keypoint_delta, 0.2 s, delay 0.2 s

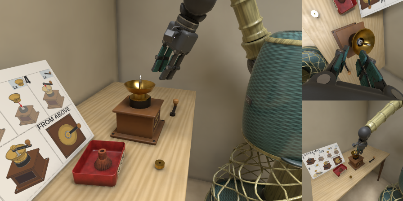R 45 145 596, -34 91 23, -55 -40 73, 32. Camera 388, 1 39 92, 100 -3 0

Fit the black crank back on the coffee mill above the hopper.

R507514544492499472544521498
